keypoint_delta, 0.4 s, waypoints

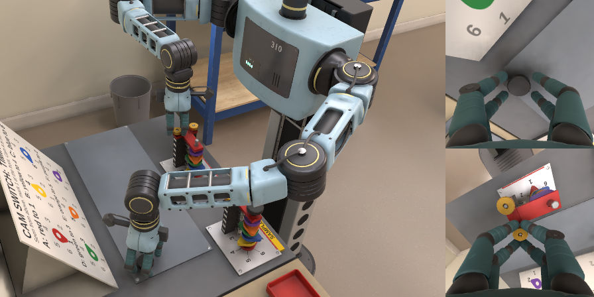R -57 745 925, 0 100 0, 14 0 -99, 0, tips 18 -8 132, 19 8 132, -19 8 131, -19 -7 131. L -96 857 589, -1 100 0, 22 0 98, 38, tips 19 27 131, 19 -27 131, -19 -28 131, -19 28 131. Camera 887, 6 65 75, 100 -9 0

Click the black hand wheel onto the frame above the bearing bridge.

R500500501515501491484501512t500523486i500466477m500468478r500531478 L499501499501500499501500499i500501500m500500500r500500500
